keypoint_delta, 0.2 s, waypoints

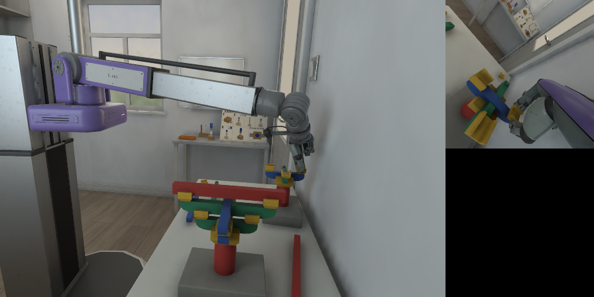R 261 227 752, 29 96 -3, 22 -3 98, 23, tips 15 27 122, 24 64 123, 6 65 123, -8 29 64, -17 31 57. Base. Camera 1149, 1 23 97, 100 -4 0

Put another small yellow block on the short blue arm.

R500501500504499515497500486t501514496i499493498m500494498r500500499l500500501 B500500500
